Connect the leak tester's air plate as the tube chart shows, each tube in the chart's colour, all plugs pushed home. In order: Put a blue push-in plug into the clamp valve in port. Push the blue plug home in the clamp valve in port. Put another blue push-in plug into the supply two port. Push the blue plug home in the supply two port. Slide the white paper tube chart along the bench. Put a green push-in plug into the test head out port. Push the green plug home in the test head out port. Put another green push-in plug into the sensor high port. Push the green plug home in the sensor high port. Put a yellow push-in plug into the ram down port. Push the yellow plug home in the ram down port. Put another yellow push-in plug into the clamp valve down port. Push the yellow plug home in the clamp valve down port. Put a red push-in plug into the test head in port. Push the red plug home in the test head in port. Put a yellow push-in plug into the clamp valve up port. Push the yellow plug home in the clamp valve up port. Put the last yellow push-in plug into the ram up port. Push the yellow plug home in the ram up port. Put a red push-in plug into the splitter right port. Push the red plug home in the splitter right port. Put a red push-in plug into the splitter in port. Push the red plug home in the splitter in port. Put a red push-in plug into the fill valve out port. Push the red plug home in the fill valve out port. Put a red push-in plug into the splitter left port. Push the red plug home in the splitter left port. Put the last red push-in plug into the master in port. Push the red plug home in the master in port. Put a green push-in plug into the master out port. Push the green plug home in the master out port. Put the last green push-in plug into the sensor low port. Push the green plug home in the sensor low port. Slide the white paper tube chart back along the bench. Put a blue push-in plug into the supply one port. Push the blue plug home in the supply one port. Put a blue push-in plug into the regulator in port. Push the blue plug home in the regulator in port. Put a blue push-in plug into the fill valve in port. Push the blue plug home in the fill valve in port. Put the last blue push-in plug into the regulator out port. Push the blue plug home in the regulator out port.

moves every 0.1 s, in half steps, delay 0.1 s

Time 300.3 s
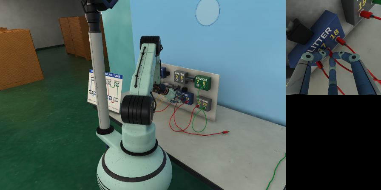C524 R556657564569566530464567435009t500480647i507502641m491502643e508542498

R497498501
hold
R496496499
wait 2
R494494498t500501499i498504500m503503498
R491490496i513511506m489510504
R483484493i515512506m488511504
R479478488
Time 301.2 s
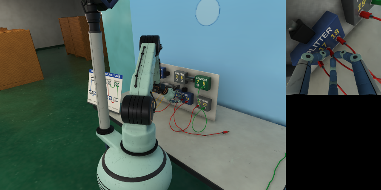C524 R555655563569566530464567435017t500481646i513508645m487508645e508541497

R479468481496496502500i503501501m498501501
R479456474494488506500i497498500
R480440458495484508500t500499500i496497499
R485426442496484509500
R493422433496484509500
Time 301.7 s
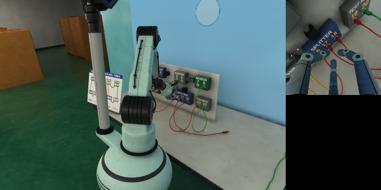C524 R549645557564569533467564430026t500480646i518511647m482511647e505529488

R503426430496482509500m501499500
R512430427496482509500
R518434421498484511500
R525442418498486511500
R533450417498486511500
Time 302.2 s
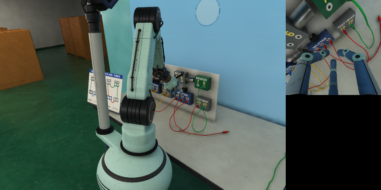C524 R551624536550576542474559424024t500480646i517510647m483510647e507509461

R542460418499486509500
R550470416499488509500
R557482418497490508500
R562494421497490508500
R568506422498492511500
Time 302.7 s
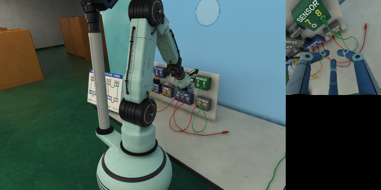C524 R564615514538580546478556420024t500480646i517510647m483510647e506501438

R572514427501492510500
R574522431502492508500
R576528435502492508500
R577534438503492509500
R576538442506490509500
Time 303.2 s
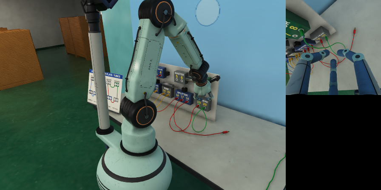C524 R583620495527582550480556419024t500480646i517510647m483510647e515502436

R577540445510488507500
R580544447513488506500
R580550452516488505500
R575552456517486504500
R566550465516484501500
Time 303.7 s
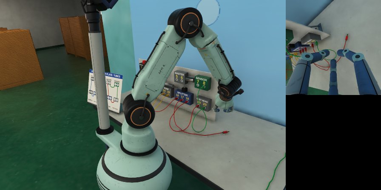C524 R604632482514577562485563424024t500480646i517510647m483510647e540513434

R554546476514486500500
R533538490510488499500
R516528501506492499500
R506514502503496499500
hold
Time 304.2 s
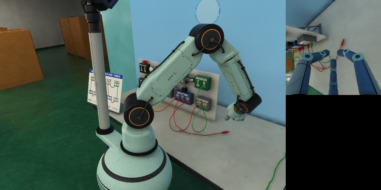C524 R614642478507571570493570429024t500480646i517510647m483510647e559527431

R500500500
hold
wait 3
R502502501
hold
hold
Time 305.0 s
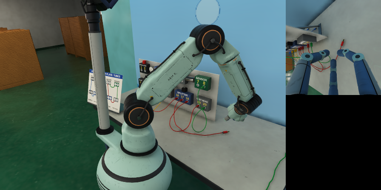C524 R614643478506571570493571430024t500480646i517510647m483510647e559528431

hold
R499494502497504501500
R498492503492508502500
R496494507487514506500
R493496510483520508500
R488500514480524506500
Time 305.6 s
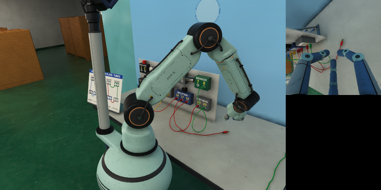C524 R614642478509574567489568427024t500480646i517510647m483510647e556525432

R487506516478526507500
R486508517480528506500
R486510517481528504500
R485514519482530502500
R487516520483532501500
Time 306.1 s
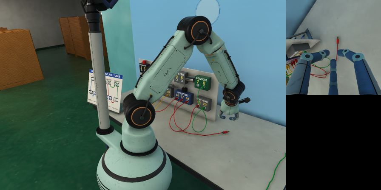C524 R611644482519586548465551421024t500480646i517510647m483510647e549520439

R487518520484532499500
R484518521486532496500
R484520521488532492500
R484522521489534491500
R484524521489532491500
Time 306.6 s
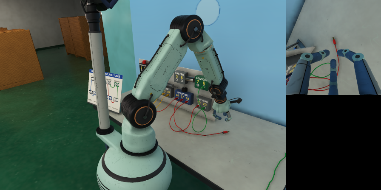C524 R607648487532590528443542429024t500480646i517510647m483510647e544519448

R486526522492532487500
R486528522495532485500
R487528523498532482500
R488530521500530481500
R488532521502528479500
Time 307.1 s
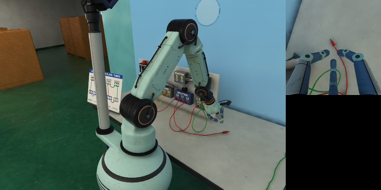C524 R604655492549587510430546446024t500480646i517510647m483510647e542524460

R490534519504526476500
R492536519506524476500
R497534515510520478500
R501530510510516481500
R504526505507512486500
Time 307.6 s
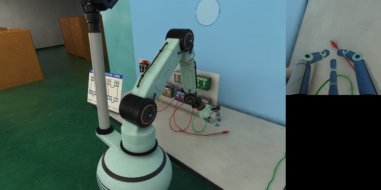C524 R602664497567574501430563465024t500480646i517510647m483510647e542535475

R505520503504508491500
R503510502
R502502501501502498500
hold
hold
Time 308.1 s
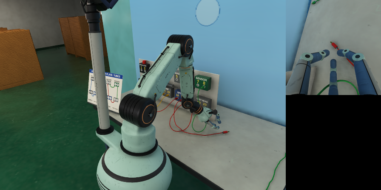C524 R603668498573569499434570472024t500480646i517510647m483510647e543541479

R518518498
R537536498
R544544498499502502500
R544542498
R536536500
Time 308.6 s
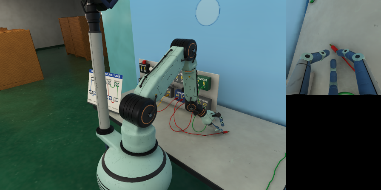C524 R610674497572569498433569473024t500480646i517510647m483510647e548547480

R527524499
R513512499
Rm497504501
Rm496506502
Rm495508503
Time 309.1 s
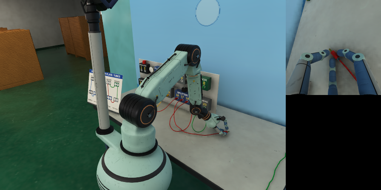C524 R615679497572569498433569473021t500480646i517510647m486505644e552553480

Rt500509500i491495500m502502502
Ri479488487
Ri479488486m519492491
Rt500502500i479489485m522492485
Ri479492484
Rt500502500i477494484m520495487
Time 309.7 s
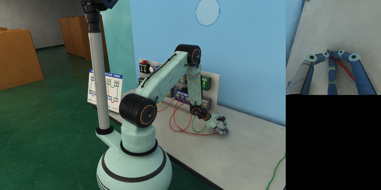C524 R615680497572569498433569473006t500487647i509501642m488501644e552553480

Rt500503500
Rt500505499m520496488
Rt500506498
Rt500506497i477495483
hold
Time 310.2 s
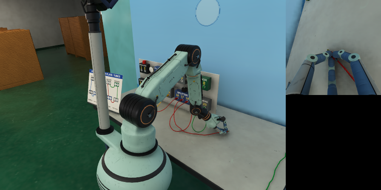C524 R615680497572569498433569473006t500488648i509500643m488500643e552553480

hold
R500490500
R497480498
R488474490
R482472483
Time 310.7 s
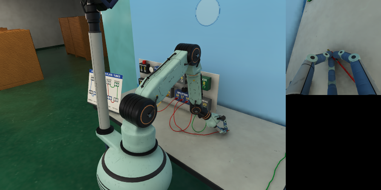C524 R615678497572569498433569473005t500489647i508501643m488500644e552551479

R486480488
hold
hold
hold
R493484493498500499500
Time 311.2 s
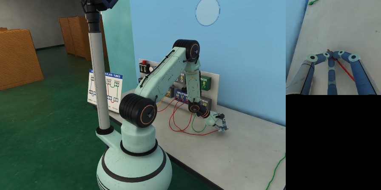C524 R613674495572569498433569473005t500489647i508501643m488500644e550547478

R482464483497500498500
R471444479493498496500
R464432474490496493500
R457422474486496488500
R452416475483496486500
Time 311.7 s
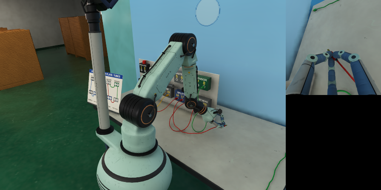C524 R607663490574567496436570468005t500489647i508501642m488500644e544537475

R443414482478494483500
R439418491473492482500
R432424501472492484500
R427428509470494483500
R423436519472494484500
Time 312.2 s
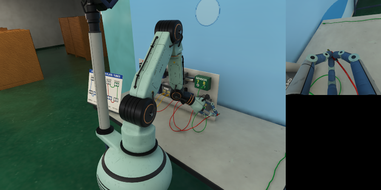C524 R594642486583555490447570452005t500489647i508501642m488500644e527522472

R420440527473492487500
R419444533474492488500
R416448541478492490500
R416454548480492494500
R418458552483490496500
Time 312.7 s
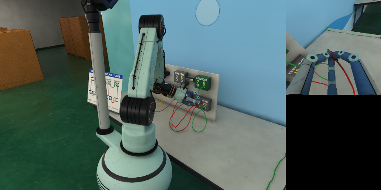C524 R570623493590540485461561431005t500489647i508501642m488500644e509516473

R421464558487486498500
R423470567489484502500
R427476574491482503500
R433480576492482504500
R440484580493480507500
